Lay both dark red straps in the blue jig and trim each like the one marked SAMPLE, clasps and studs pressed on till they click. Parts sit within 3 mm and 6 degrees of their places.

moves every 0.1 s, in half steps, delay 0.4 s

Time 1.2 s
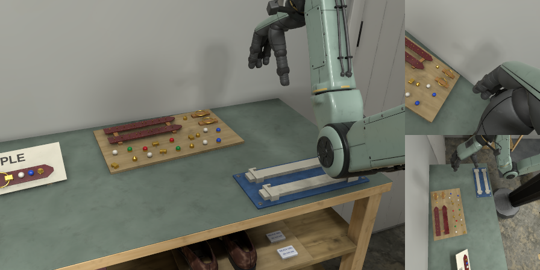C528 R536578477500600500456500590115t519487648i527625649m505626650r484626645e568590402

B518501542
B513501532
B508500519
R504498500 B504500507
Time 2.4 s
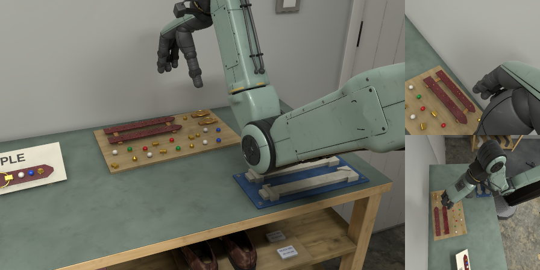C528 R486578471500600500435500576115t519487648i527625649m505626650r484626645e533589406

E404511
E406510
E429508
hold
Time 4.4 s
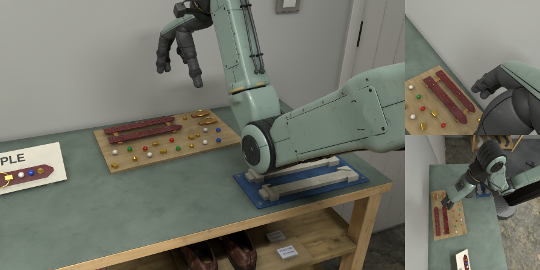C528 R486578471500600500435500576115t519487648i530625649m507626650r485554613e533589406

R492526507500504500500t500507501i500491501m500493500r500501497
R480538516500508500500t500510501i500488500m500490500
R464544528500512500500t500511500i500489500m500489500
R451546539500514500500t500510500i500490500m500489500
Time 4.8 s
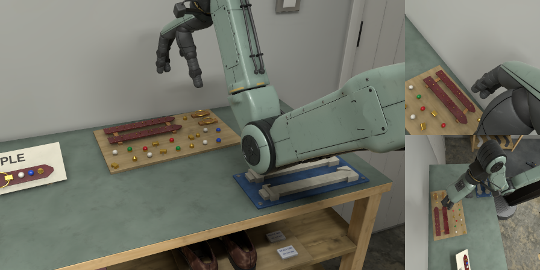C528 R486578471500600500435500576115t519487647i530625649m508626650r486547583e533589406

R439548548500516500500t500510500i501490500m500489500
R434552553502516501500t500511500i501489500m500489500
R435556551503516499500t500512500i500489500m500489500
R442564546503514499500t500511500i500489500m500489500
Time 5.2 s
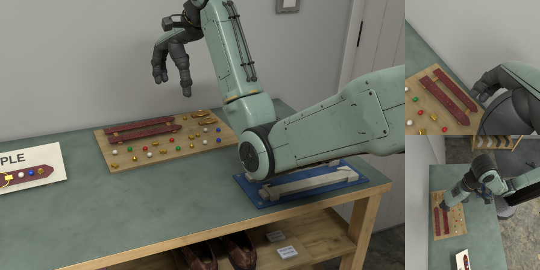C528 R480587475500600499440501580094t520499649i530610650m508614650r486548580e532591404

R449572538503512502500t500510500i500489500m500489500
R464574528503512502500t500510500i500489500m500489500
R477568517503508502500t500509500i500495500m500490500
R488558509503504502500t500508500i500496500m500495500
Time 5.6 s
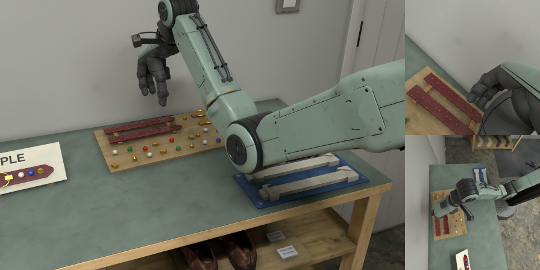C528 R466598487501600498450502587067t520512649i531597650m508600650r486548580e526587404

R495544504502504501500t500503500m500496500
R499528502t500503500
Rt500505499i499497499m500496499r500500499
Rt500501500i499500500m500499500r501500500
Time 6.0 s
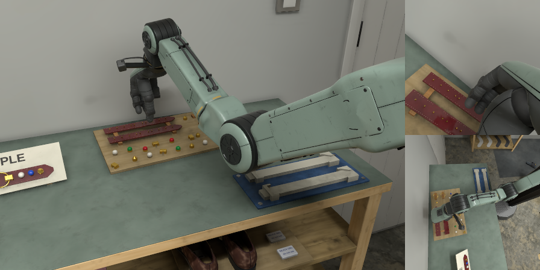C528 R459613492501600498456502590046t520522649i531586650m508588650r486548580e523586403

Ri500501500m500501500r500500501
Rr500500501
R497506501m500501500
R494516506
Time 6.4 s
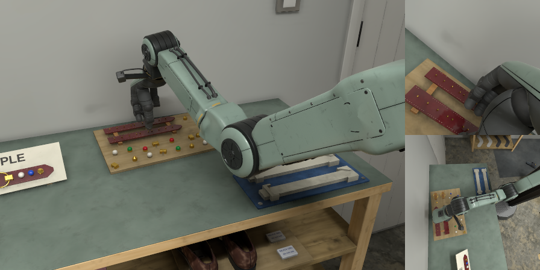C528 R459619492501600499458501591036t520529648i530583650m508584649r486548579e523588402

R494524506
R495528504
R497528501
R499522502
R500518500
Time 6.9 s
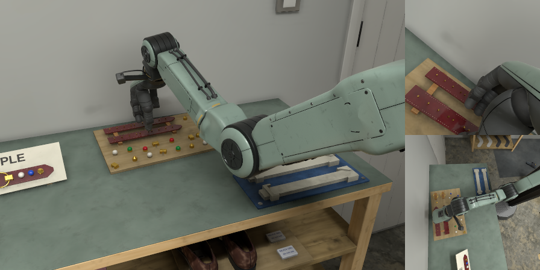C528 R458620493501600499458501591038t520527649i531585650m508585650r487548580e523588402

R500514500
R500510500
hold
hold
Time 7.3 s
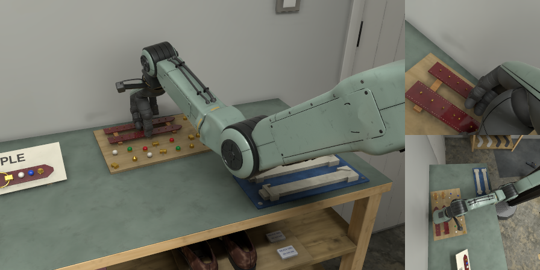C528 R457627493501600499458502591038t520527649i531585650m508585650r487548580e523588401

R500504500500500500500t500502500i500499500m500499500
Rt500505500i500495500m500495500
hold
Rt500506500i500495500m500495500
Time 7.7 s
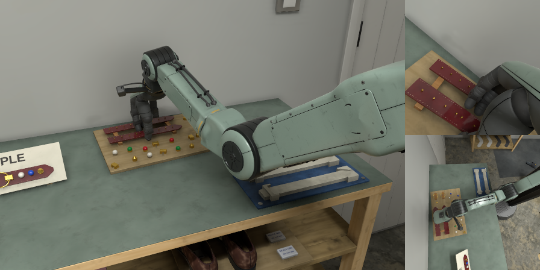C528 R457628494501600499458501591038t520527649i531585650m508585650r487548580e524589401

Rt500505500i500495500m500495500
R500504500t500501500i500495500m500499500
Rt500504499i500499500r500500499
Rt501509498i499498499m500498499r500500497
Rr500500496
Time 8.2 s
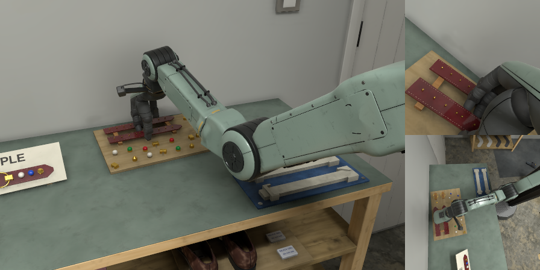C528 R457628493500600499458501591032t519530649i531581650m508581650r487548580e524589401

Rt501509498i499497499m500496499
Rr500500496
hold
Rr500500497
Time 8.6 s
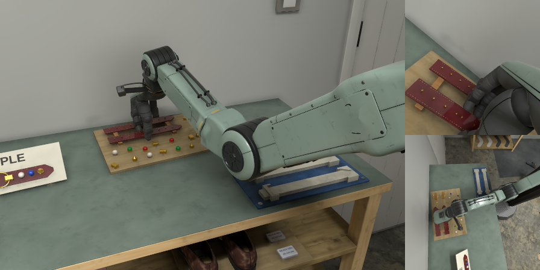C528 R457628493500600499458501591030t519530649i531579650m508580650r487548579e524589401

R502500501r500501497
R502486501t500507499m500497499
R503470499t500506499i500497500
R518462492t500504499i500498499m500498499r500501501
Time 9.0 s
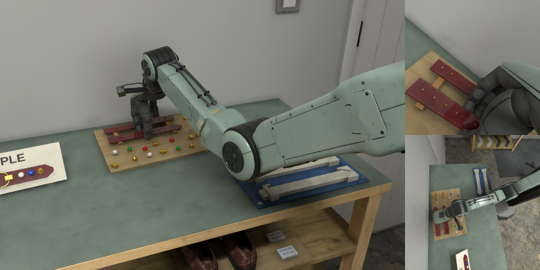C528 R457628493500600499458501591029t519531649i530579650m508579650r487548574e524589401

R539466483500502500500r500500502
R566478473i500498499
R587490464498502499500r500500502
R599496459498502499500
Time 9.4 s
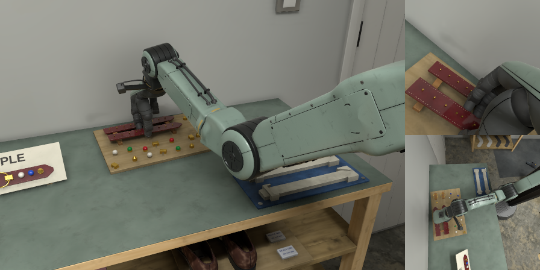C528 R458626493500600499458501591029t519531649i530579650m508579650r487549571e524589401

R601496458498502499500
R601498458
R599500459497502498500
R599502459
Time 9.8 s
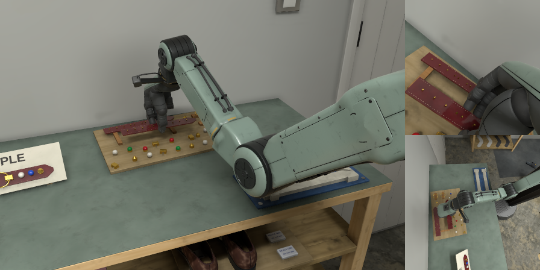C528 R468620489500600500459500591030t519531649i531579650m508580650r487549573e531597397

R600502460497502498500
R601502458
R601502458499502497500
R600502457
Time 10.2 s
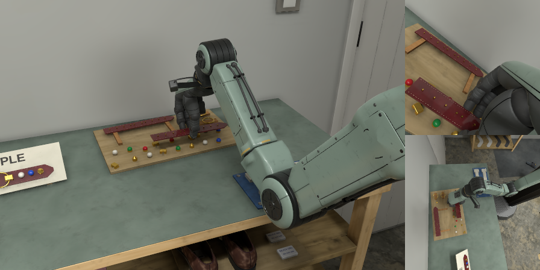C528 R493619479500600500460500592030t519531649i531579650m508580650r487550574e543608389

R599502459497502498500
R600502460
R601504458497502498500
R599506459
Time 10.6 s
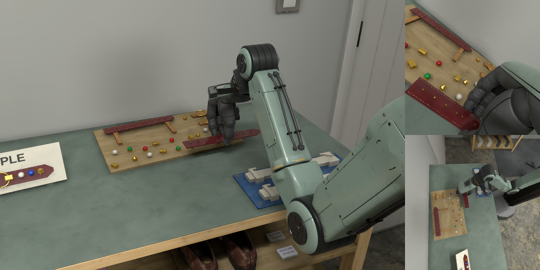C528 R515619470500600500461500592030t519531649i531579650m508580650r487550574e555616380

R593508460498502499500
R581510465498504499500
R565512474
R540518486
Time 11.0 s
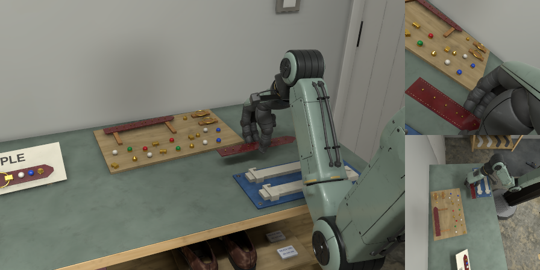C528 R537620460500600499463501593030t519531649i531579650m508580650r487550574e564620372

R516526495
R503518499
hold
hold
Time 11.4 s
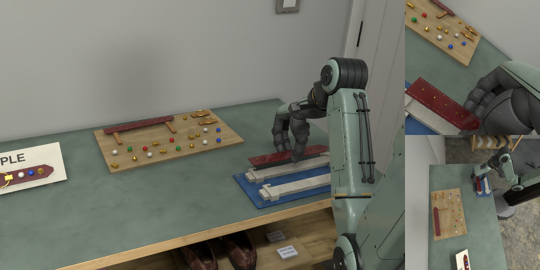C528 R553621454500600499464501593030t519531649i531579650m508580650r487550574e571623365

hold
R499504502499500497500
R499508502500500496500
R499510502
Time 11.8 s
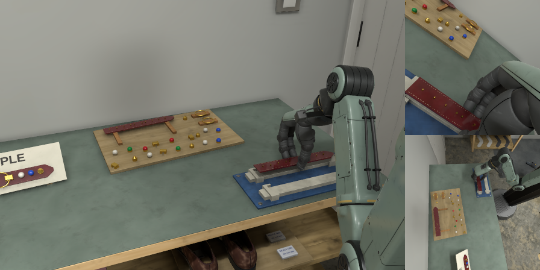C528 R556625452501600499464501593030t519531649i531579650m508580650r487550574e571624362

R500510500
R500506500
R499504502
R500502500
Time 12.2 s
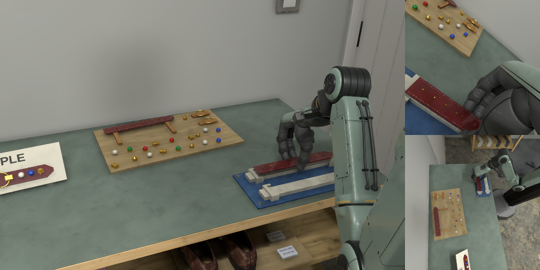C528 R556626453503600499464502593030t519531649i531579650m508580650r487550574e571624362

R501502498
R501502498
R500502500
R500504500
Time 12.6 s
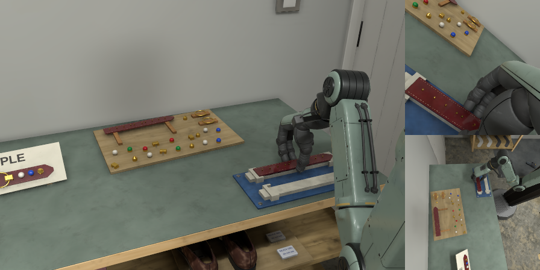C528 R556628453503600499464502593030t519531649i531579650m508580650r487550574e571624361

hold
hold
hold
Rt501502500i500499500m500499500
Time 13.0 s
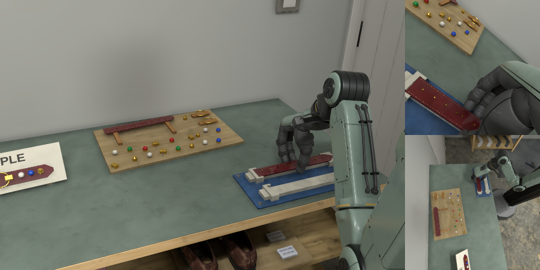C528 R556628453503600499464502593030t519531649i531579650m508580650r487550574e571624360

Rt499500500i500499500m500499500
Rt500499500i500501500m500501500
hold
Rt500499500i500502500m500502500
Rt500499500i500502500
Rt500497500i500503500m500503500
Rt500498500m500503500r500500502
Ri500502500r500499503
Rr500499504
R500496500r500499503
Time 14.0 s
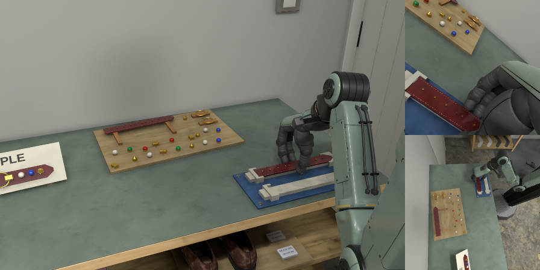C528 R556629453503600499464502593033t519529649i531582650m509582650r487550574e571624360

R500490500
R499478502r500500501
R500464500r500500501
R500466500
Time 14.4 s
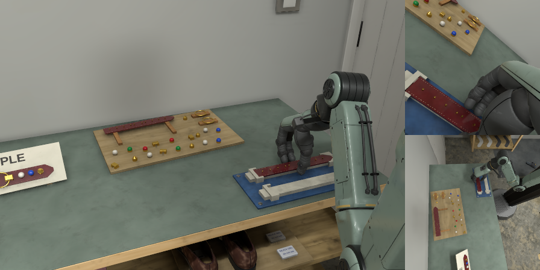C528 R556629453503600499464502593038t519527649i531584650m509585650r487549577e571624360

R500484500
hold
hold
R484490507
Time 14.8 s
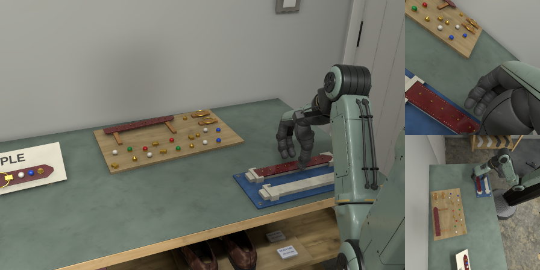C528 R556625453503600499464502593038t519527649i531584650m509585650r487549579e571623363

R465482517
R446482527500498500500
R432486535
R419488542502498501500
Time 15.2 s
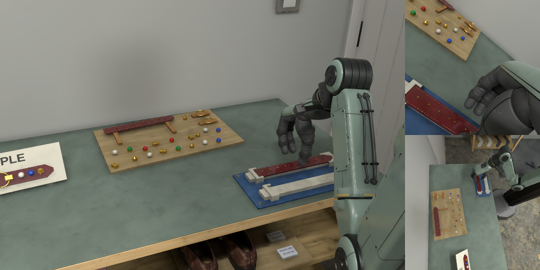C528 R556622453503600499464502593038t519527649i531584650m509585650r487548580e571623365

R410490546
R405492548501498503500
R404494549
R406496549502498501500
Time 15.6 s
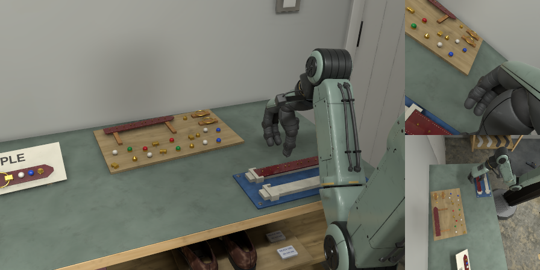C528 R547619457503600499464502593038t519527649i531584650m509585650r487548580e567620372

R406498549502498501500
R406498549
R406498549502498501500
R406500549
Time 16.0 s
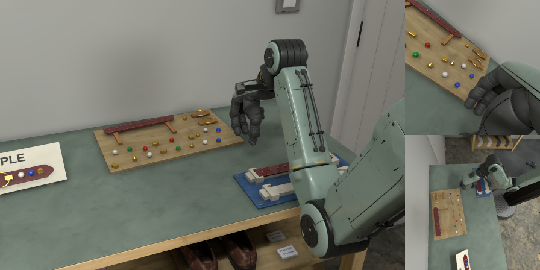C528 R525617469502600498463502593038t519527649i531584650m509585650r487548580e558615382

R405502550503498504500
R404502549
R406502549503498502500
R406504549
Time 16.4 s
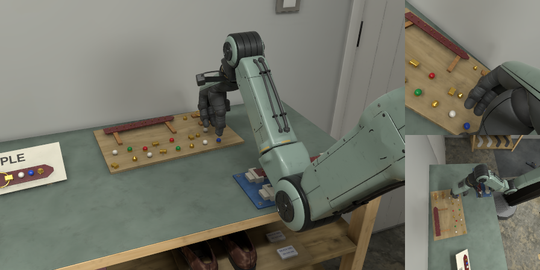C528 R504616479503600498461503592038t519527649i531584650m509585650r487548580e547608391

R409506548
R416506545503498504500
R422508541
R431508537
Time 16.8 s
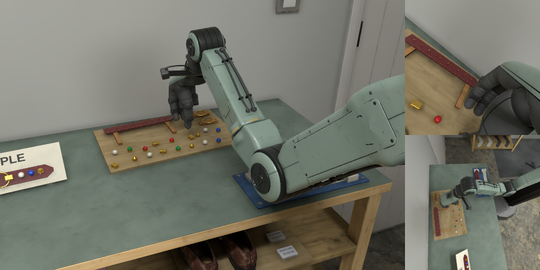C528 R483617490502600498460503592038t519527649i531584650m509585650r487548580e536598399

R441510531503498502500
R450512527
R462516522
R476516514
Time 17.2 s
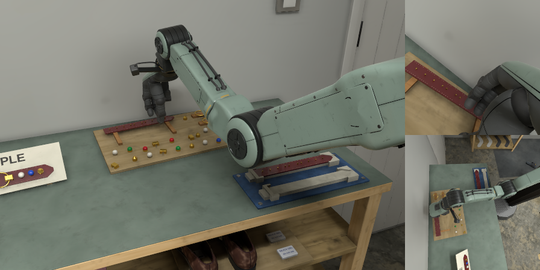C528 R464618500502600498459503591038t519527649i531584650m509585650r487548580e525583407

R489510508
hold
hold
hold
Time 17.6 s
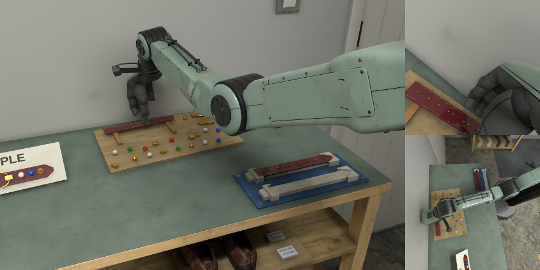C528 R452621506501600498458502591038t519527649i531584650m509585650r487548580e518570411

R496508500500498500500
R491516500500496500500
R493518501
R496520503500498500500
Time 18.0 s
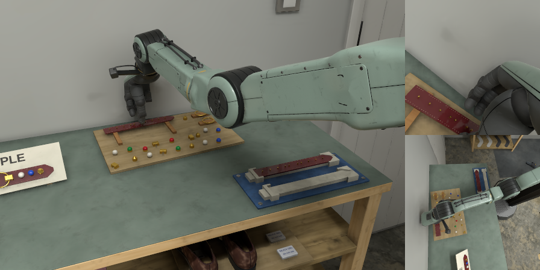C528 R451622507501600499458501591038t519527649i531584650m509585650r487548580e517568412

R499518502
R499516502m499502500
R499514502m499503500
R501510503
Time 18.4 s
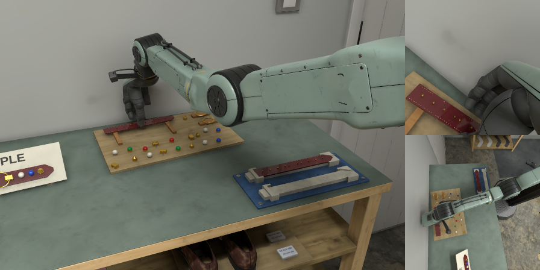C528 R450625507501600499456501590038t519527649i531584650m508583650r487548580e517567412

hold
Rm500504500
Rt500502500i500499500m501500500
Rt500506500i500495500m500496500
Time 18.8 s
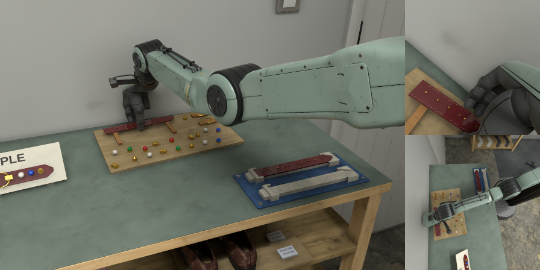C528 R449628507501600500456501590038t519527649i531584650m508583650r487548580e517567412

hold
Rt500506500i500495500m500496500
Rt500501500i500495500m500501500
Rt500503499i500499500m500499500
R498504499t500507498i499498499m500498499r500500498
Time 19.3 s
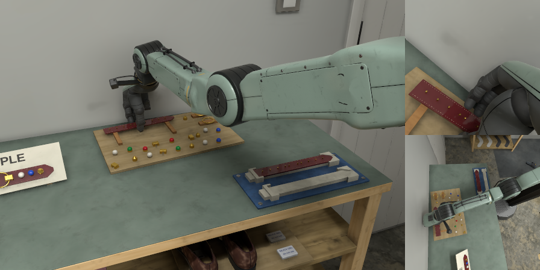C528 R449628507501600500456500590035t519528649i531583650m508582649r487548580e517567412

Rt501509498m500497499r500500496
Ri499498499m500497499
Rr500500496
Rt501507499r500500497
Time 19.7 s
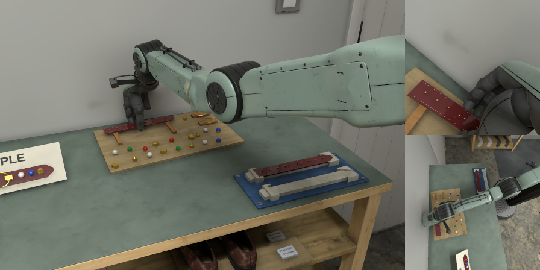C528 R449628507501600499456501590031t519530649i531579650m508580650r487548580e517566413

Ri500497500r500500497
Rr500501497
R501500498
R501488498t501506499i500498499r500501498
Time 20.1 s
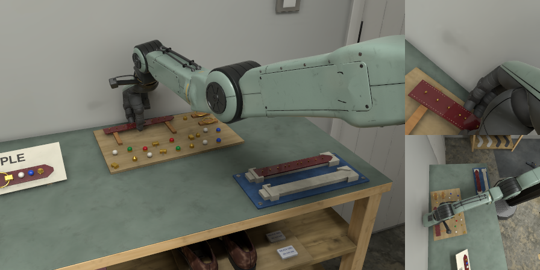C528 R449629507501600499456501590029t519531649i530579650m508580650r487549575e516566413

R504474500t501505499i500498499m500498499r500501499
R515464494t501504499
R528466483r500500501
R540478474500502500500r500499502
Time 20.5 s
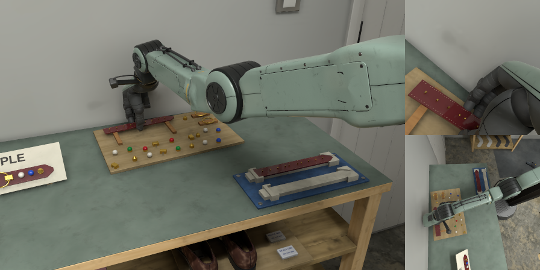C528 R449628507501600499456501590029t519531649i531580650m508580650r487549572e517566412

R547490469i500498500m500498500r500499503
R551496467t500504500
R560498462498502499500
R570498457r500500501
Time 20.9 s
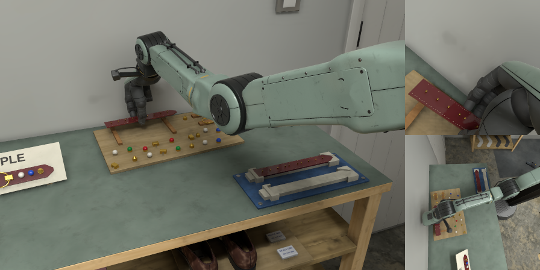C528 R452622505501600500456501590030t520531649i531580650m508580649r487550571e519573410

R578498450
R582498447497502498500
R585500447
R586500445497502498500
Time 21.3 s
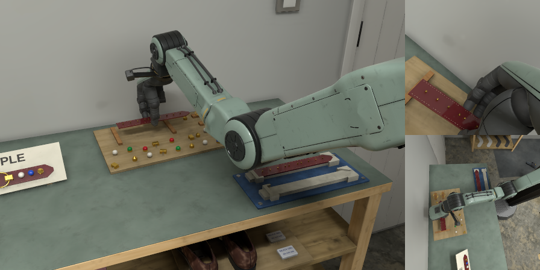C528 R464620498500600500457500590030t520531649i531580650m508580650r487549574e526588404

R588500446
R586500445498502499500
R588500446
R586500445497502498500
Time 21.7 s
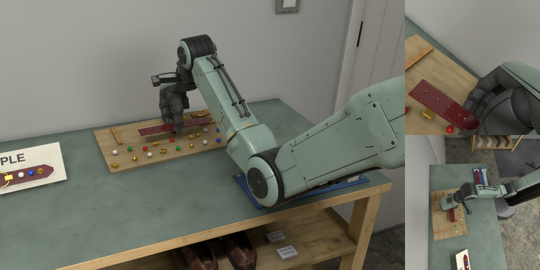C528 R481620486500600500458500591030t520531649i531580650m508580650r487549574e537601395

R586502445
R588502446497502498500
R587502448
R585502447
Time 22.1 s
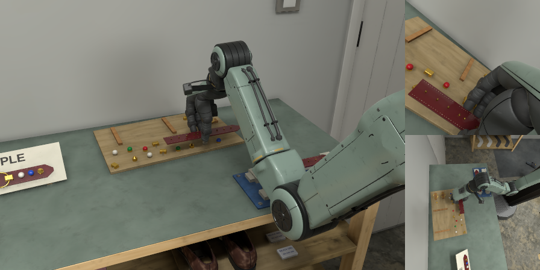C528 R498619476500600501460499591030t520531649i531580650m508580650r487549574e548612385

R586502445498502499500
R588502446
R588504446497502498500
R586504445497502498500
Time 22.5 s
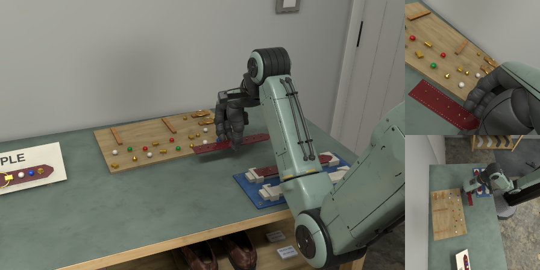C528 R519619462500600500461500592030t520531649i531580650m508580650r487549574e557618375

R582504447498502499500
R581506449498504499500
R574508454
R563508462497502496500
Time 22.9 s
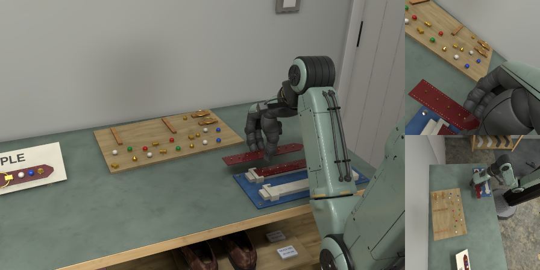C528 R536620452500600500462500592030t520531649i531580650m508580650r487549574e566623364

R544514474
R520524488
R506522497
hold
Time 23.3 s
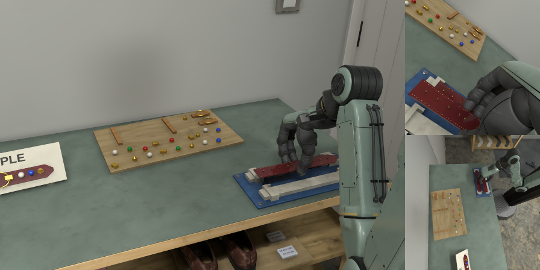C528 R554621440500600500464500593030t520531649i531580650m508580650r487549574e571626353

hold
hold
hold
R499502502498500499500
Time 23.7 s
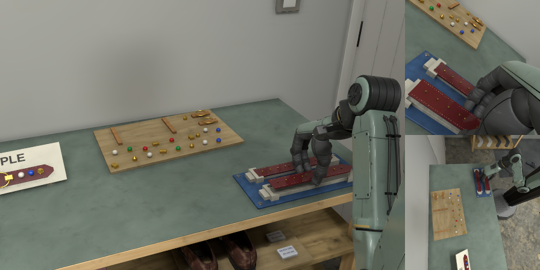C528 R562625435501600499464502593030t520531649i531580650m508580650r487549574e572626348

R499506502497500496500
R499508502
R500510500498498499500
R500508500
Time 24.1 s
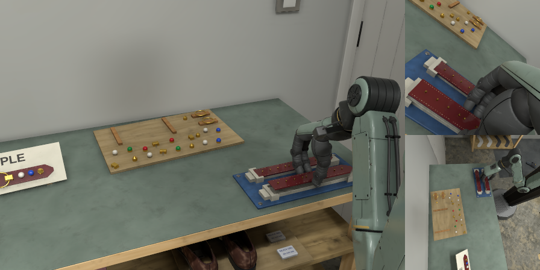C528 R562625435502600498464502593030t520531649i531580650m508580650r487549574e572626348

R499504502
R500504500
hold
R501502498
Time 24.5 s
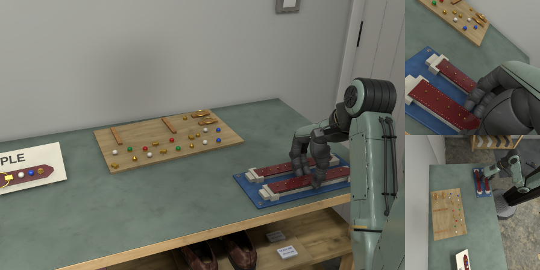C528 R562627435503600497463504593030t520531649i531580650m508580650r487549574e572626348

R500502500
R500504500
hold
hold
